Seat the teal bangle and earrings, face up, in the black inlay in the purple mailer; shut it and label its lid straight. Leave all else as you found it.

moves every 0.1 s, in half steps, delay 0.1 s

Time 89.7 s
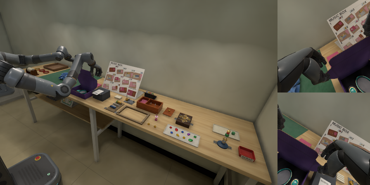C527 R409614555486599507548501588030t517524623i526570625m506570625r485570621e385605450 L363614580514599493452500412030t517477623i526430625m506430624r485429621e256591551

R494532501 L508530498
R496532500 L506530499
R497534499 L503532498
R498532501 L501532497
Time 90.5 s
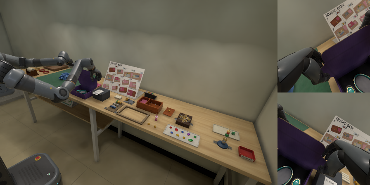C527 R408624555486599508547500588030t517524623i526570625m506570625r485570621e383609448 L364624580514599492452500412030t517477623i526430625m506430624r485429621e256595549

R500498500t500504500i499494500m500495500r500494500 Lt500495500i500505500m500505500r501506500
Rt500504500i499494500m500495500 Lr501506500
Rt500504500i499494500m500495500r501494500 Lt500496500i500505500m500505500r501506500
Rt500503500i499494500m500495500r501494500 Lt500496500i500505500m500505500r501506500
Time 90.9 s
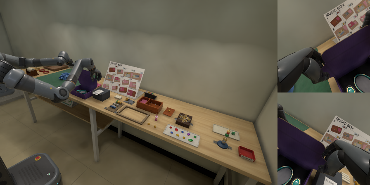C527 R408624555486599508547500588020t517528623i525563625m506565625r486564621e383609448 L364624580514599492452500412020t517472623i525435625m506435624r486436621e256595549

Rt500503500i499493499m500495500r501494500 Lt500496500i500505500m500505500r501506499
Rt500504500i499493499m500495500r501494500 Lt500496500i499505500m500505500r501506499
Rt500504500i499494500m500495500r501494500 Lt500496500i499505500m500505500r501506500
Rt500504500i500495500m500495500r501494500 Lt500496500i499505500m500505500
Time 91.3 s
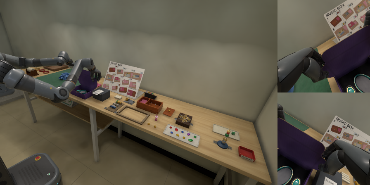C527 R408624555486599508547500588010t517531623i524556625m506559625r487557621e383609448 L364624580514599492452500412011t517468624i525440625m506441625r487443621e256595549

Rt500504500i500496500m500495500r500495499 Lt500496500i499506500m500505500r500505500
Rt500504500m500495500 Lt500496500i499506500m500505500
Rt500505500i500499500m500495500 Lt500495500m500504500
R499500498500502500500t500503500 L499500498500498500500t500497499i500502499m500500499r500504500
